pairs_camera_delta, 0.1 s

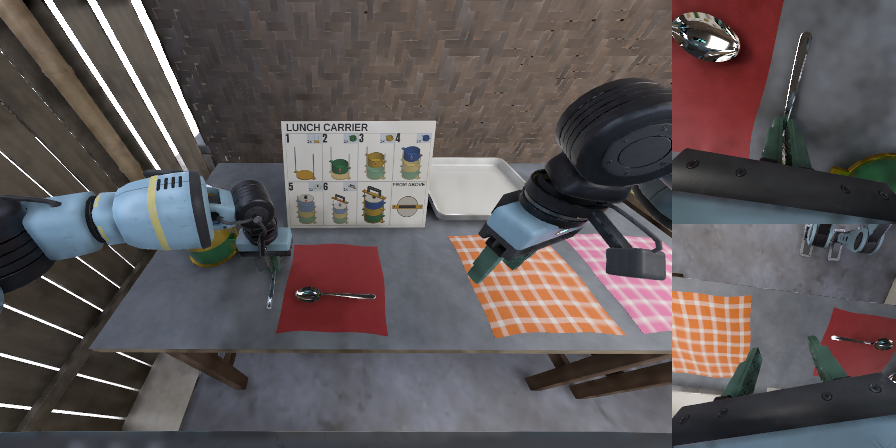R 244 66 342, 0 69 72, -94 25 -24, 61. L -157 107 570, 0 69 72, -100 1 -1, 6. Base. Head 0 46. Camera 1305, 0 -70 -72

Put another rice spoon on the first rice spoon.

R: position x=+0 y=+0 z=+0 | L: position x=+6 y=-11 z=-14 rotation rx=+0.0 ry=-0.3 rz=-0.4 grip=-6 | base forward=+0 left=+0 turn_left=+0.0
